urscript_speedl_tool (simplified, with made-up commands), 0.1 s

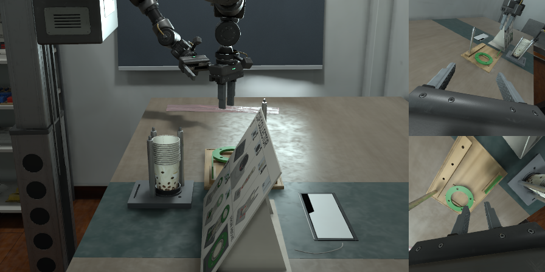R 61 401 1454, -1 100 0, -61 -1 -79, 32. L -4 411 1882, 43 31 -85, -89 -2 -46, 88. Base. Camera 625, 0 33 94, 100 1 0

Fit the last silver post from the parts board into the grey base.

right: speedl(in_tool([0.043, -0.172, -0.006, -0.03, -0.02, -0.73]), a=5)
right: rq_move(181)
left: speedl(in_tool([0.000, 0.000, 0.000, 0.00, 0.00, 0.00]), a=5)
left: rq_move(51)
set_base([0.000, 0.000, 0.00])
